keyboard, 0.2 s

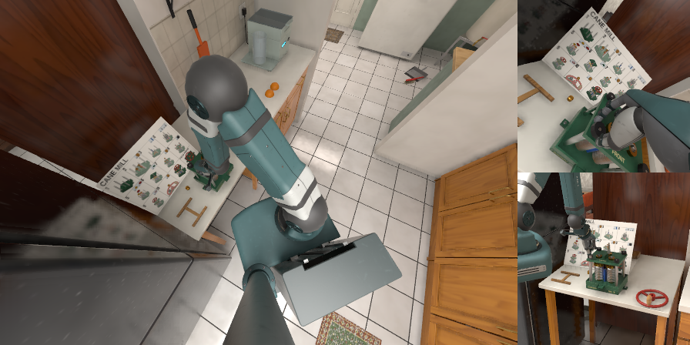R -244 744 354, 2 100 7, -87 -2 50, 5, tips 4 32 125, 26 60 125, 7 45 69. Base. Camera 929, 0 90 44, 100 0 0

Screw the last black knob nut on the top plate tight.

> x5 thumb 2 1 -1 index -3 0 0
